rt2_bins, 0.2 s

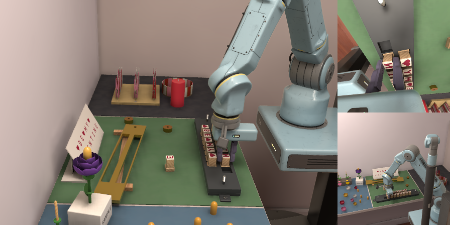R 384 325 42, 0 1 -100, 100 0 0, 21. Camera 559 1168 540, -4 -91 -41, -100 2 4

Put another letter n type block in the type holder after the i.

0 128 128 128 128 128 128 138
